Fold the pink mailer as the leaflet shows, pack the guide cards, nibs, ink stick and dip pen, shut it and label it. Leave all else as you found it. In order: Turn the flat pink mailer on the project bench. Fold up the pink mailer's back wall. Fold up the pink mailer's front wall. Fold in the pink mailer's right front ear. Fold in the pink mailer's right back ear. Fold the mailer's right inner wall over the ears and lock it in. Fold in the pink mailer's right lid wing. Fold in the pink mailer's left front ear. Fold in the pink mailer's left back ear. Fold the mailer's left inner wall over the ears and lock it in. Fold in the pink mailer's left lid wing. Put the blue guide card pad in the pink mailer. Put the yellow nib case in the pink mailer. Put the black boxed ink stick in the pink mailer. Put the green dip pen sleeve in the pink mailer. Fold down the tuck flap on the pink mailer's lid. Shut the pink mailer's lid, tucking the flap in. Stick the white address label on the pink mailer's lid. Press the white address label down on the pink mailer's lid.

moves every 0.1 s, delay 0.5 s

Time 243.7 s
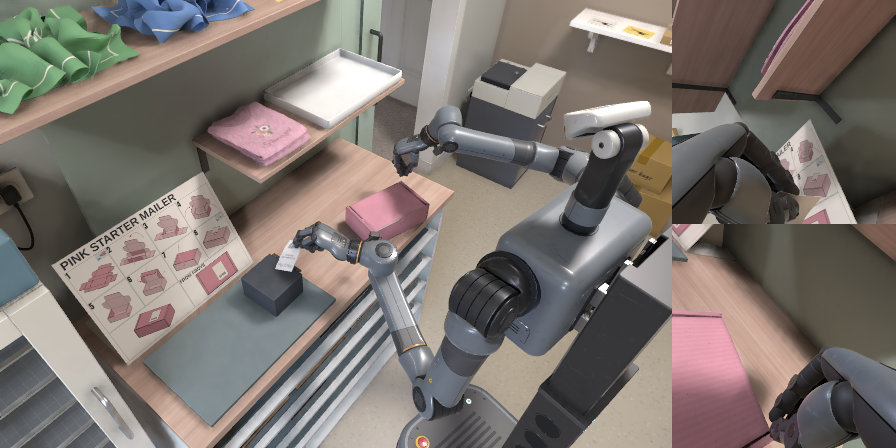C544 R555732548501600500406501535000t516541623i524552624m506551624r487552621e663702517 L479729467420556520555583486000t517461623i524449625m506449624r487458557e556744371

L522500514501519501500
L522501514501519500500t502490497i500506498
Rt500502499 L521500514501518500500
L521500514502518500500t502489496i499507497m500505498e484492491
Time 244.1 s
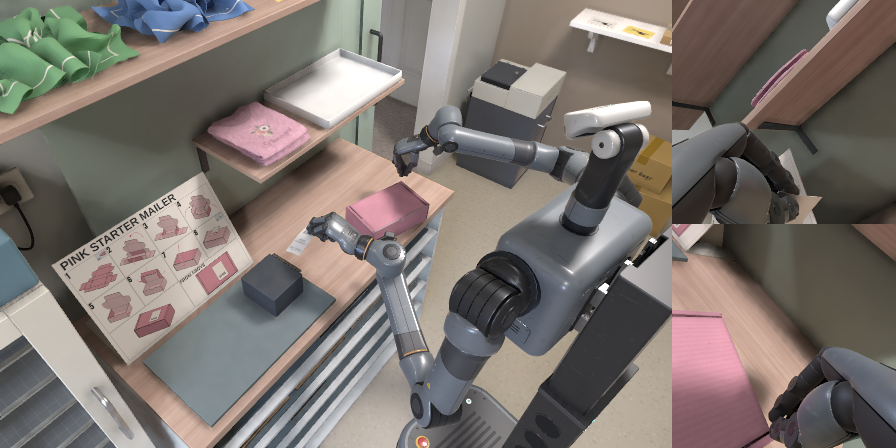C544 R555732548501600500406501535000t517541623i524552625m506551624r487552621e663702517 L490724475427555541549584474000t517461623i524449625m506449624r486458556e554743365

L521500514502519501500e483492493
L521501514501519501500
L520500514501518500500
L521499515501518500500
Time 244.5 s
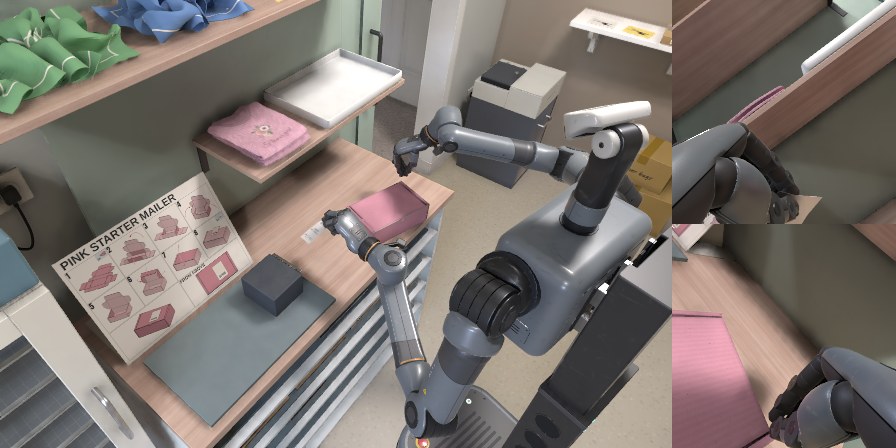C544 R555732548501600500406501535000t517541624i524552625m506551625r487552621e663702517 L500725482441554560539584463000t517461623i524449625m506449624r486458556e550740359

L521500515501519500500e515510513
Rt501503499 L521501515501518500500e534517521
L521501515501518500500e530514524
L521499515501518501500e512507522
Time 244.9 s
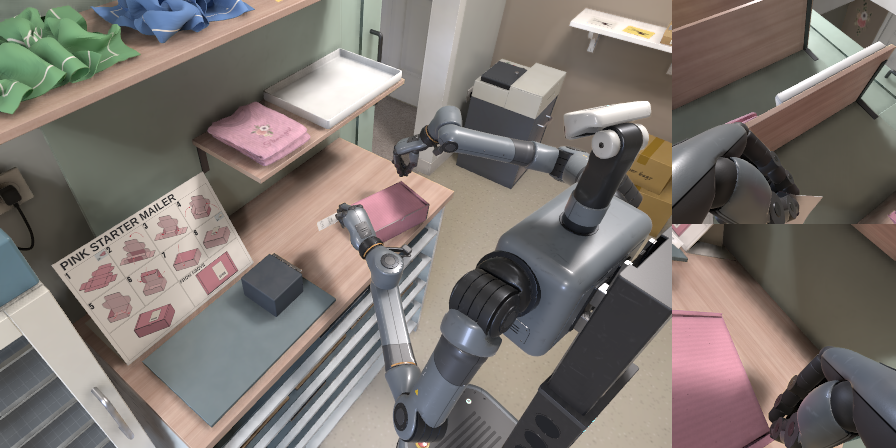C544 R555732548501600500406501535000t516541623i524552625m506551625r487552621e663702517 L510725489460552576527586456000t517461623i524449624m506449624r486458556e544737356

L520500515501518501500e497503519
L520501515501519500500e490501519
L520500515501519500500
L521500516501518500500
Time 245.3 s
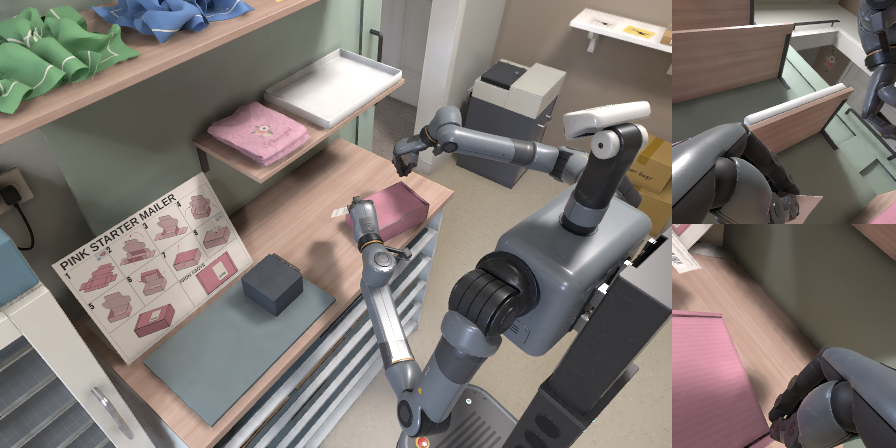C544 R555732548501600500406501535000t516541623i524552625m506551625r487552621e663702517 L520725497482551584514586451000t517461623i524449624m506449624r486458556e549741361

Ri500498499 L522500516501518501500
L521500516501518501500
L520500516501518500500
L521500517501518500500
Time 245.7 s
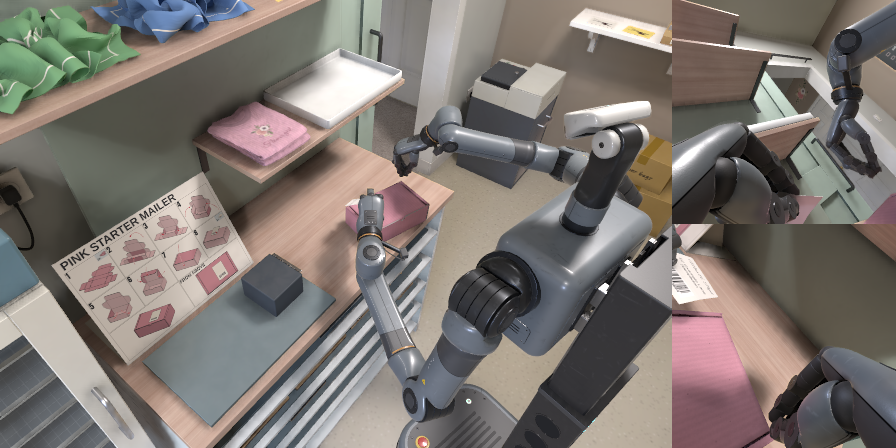C544 R555732548501600500406501535000t516541623i524552625m506551625r487552621e663702517 L530725504506549587499587451000t517461623i524449624m506449624r486458556e550743371

Rt500502499 L516500513500514500500
L508499505500507500500
hold
hold
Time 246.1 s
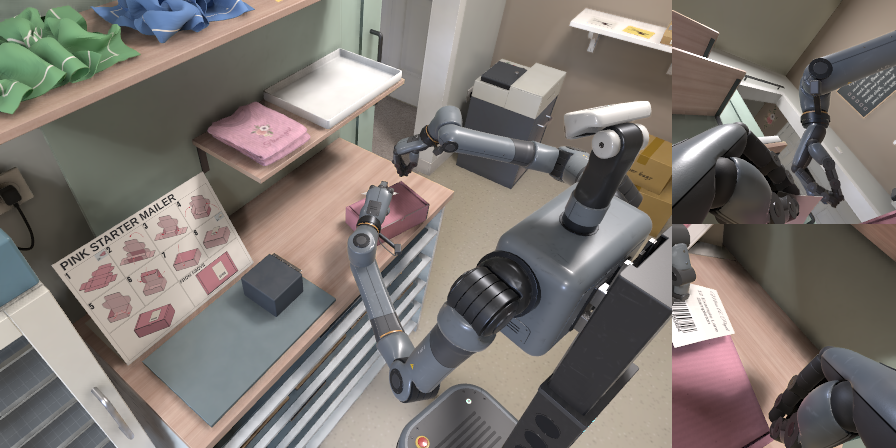C544 R555732548501600500406501535000t516541623i524552625m506551625r487552621e663702517 L540725511529548583485588455000t517461623i524449624m506449624r486458556e543742381

L499500500
hold
hold
hold
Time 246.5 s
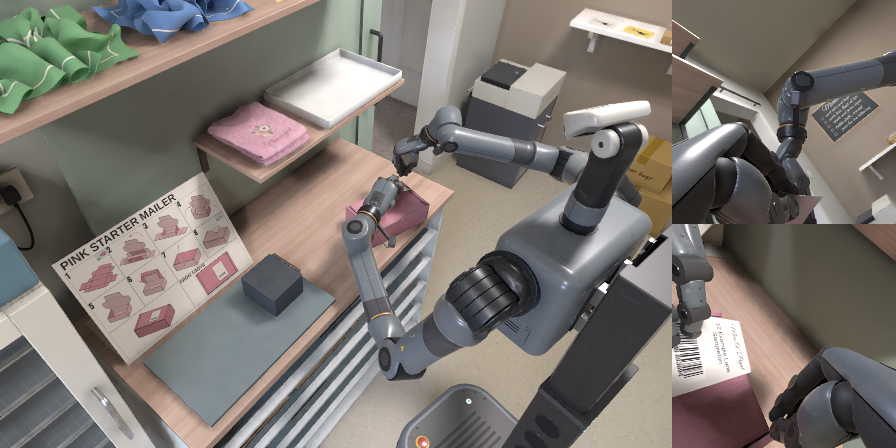C544 R555732548501600500406501535000t516541623i524552625m506551624r487552621e663702517 L547725516545547576476588459000t517461623i524449624m506449624r486458556e539740390

R493501494500497500500 L502512505500504500500
R485503488500493501500t501503499i500497499 L503524510500508500500
R482504487501492500500 L502528509500508500500
R482503487500492500500 L501526505500505500500
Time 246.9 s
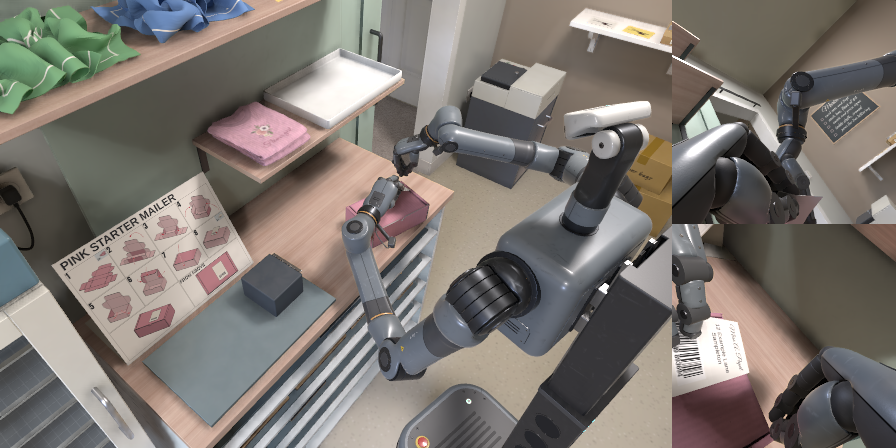C544 R555732548501600500406501535000t516541623i524552625m506551624r487552621e663702517 L547725516546547576476588460000t517461623i524449624m506449624r486458556e539739390

R483502486500492500500 L499524499500503500500
R484504484500493500500 L499519495t501489496
R488511479500496500500 L499511496
R492518476
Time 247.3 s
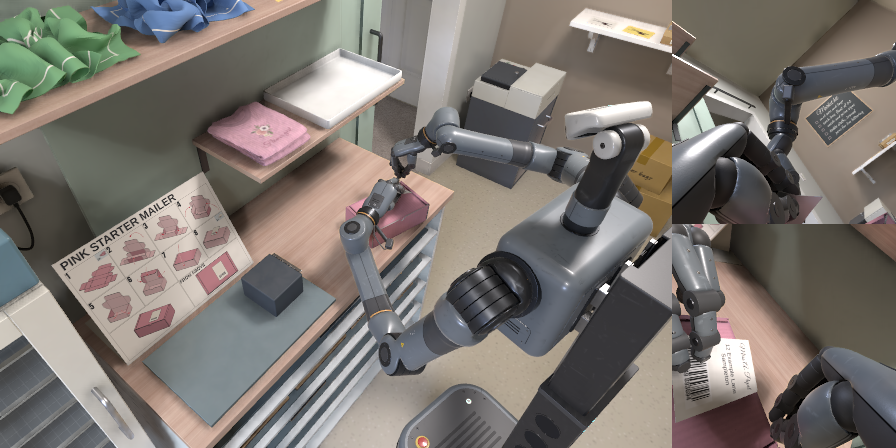C544 R552732545500600500405500530000t516541623i524552625m506551624r487552621e660703517 L548730518550547573474588461000t517461623i524449624m506449624r486458556e539739394

R497522483
R498521491 L500503500
R499513497
R502506499t501506498i500495498m500498499 Lt500490497i500505498m500504498
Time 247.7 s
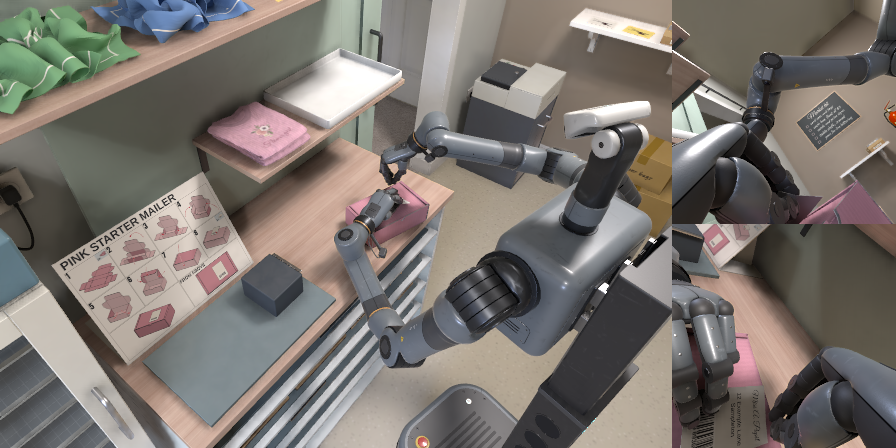C544 R545734539500600500402501519000t516541623i524552625m506551624r487552621e654704517 L548740518554546570472589463000t517461623i524449624m506449624r486458556e540739397

R509499502t503518493i499488495m500495497 Lt500492498m500503499
R516493504t505526488i499482492m500491495r500498500
R515499505t505526488m500492496r500499500
R509510504m500492496
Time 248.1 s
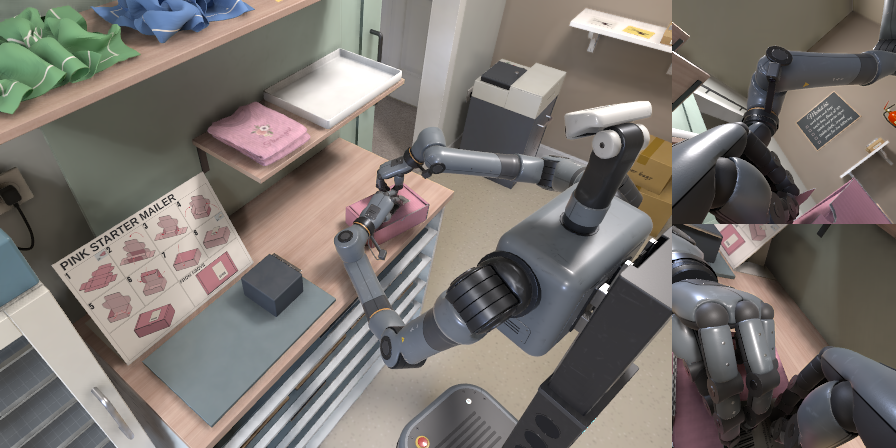C544 R542742532500600500402500518000t516542622i524552625m506551624r487552621e654708515 L548741518554546570472589463000t517462623i524449624m506449624r486458556e540739397

R503511501500499500500t505525488r500501500
Rt505525487
Lt500488496
Rm500491495 Lt500487495i500506498m500502498
